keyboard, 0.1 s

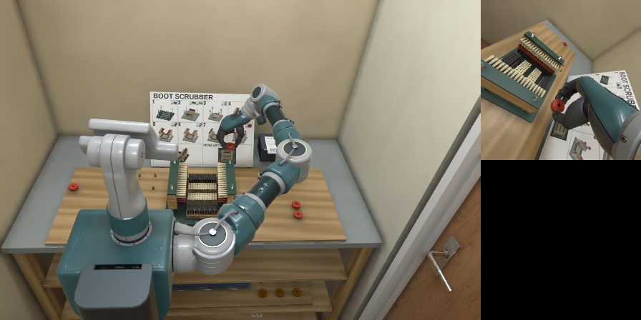R 21 808 1049, 0 100 1, -100 0 -8, 22, tips 15 29 124, 24 67 125, 6 65 124, -10 43 56, -22 42 51. Base. Camera 996, 5 64 77, 100 -7 0

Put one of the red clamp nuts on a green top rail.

> d1 s12 q2 x15 thumb 0 -1 1
